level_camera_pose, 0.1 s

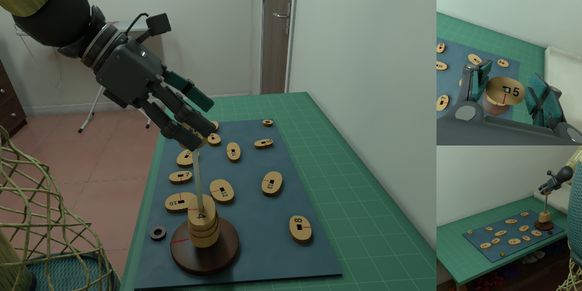R -42 203 391, 71 71 2, 4 -1 -100, 71. Camera 498, -3 54 84, 100 5 0
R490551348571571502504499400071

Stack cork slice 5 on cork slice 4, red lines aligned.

R489561348571571503504500400065
